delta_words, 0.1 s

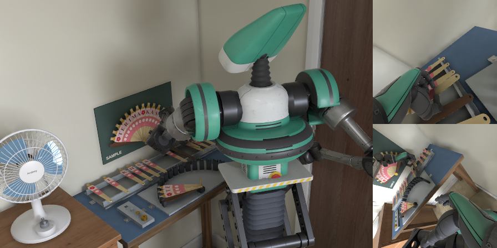R 269 907 1469, -91 23 -35, -19 53 83, 96, tips 15 -12 123, 21 106 124, 4 106 125, -13 107 122, -28 104 102. L -48 951 1822, 0 100 -1, -72 -1 -70, 9, tips 18 -29 107, 18 -63 109, 6 -44 68, -9 -41 61, -21 -40 55. Base. Camera 1015, -2 42 91, 100 6 0

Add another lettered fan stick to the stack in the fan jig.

R right 0 tipaway 0i500500500r500500500 L left 3 up 17 near 30 ccw 4 close 3t500499499i501504498m500500501r500500500l500500500 B500500500
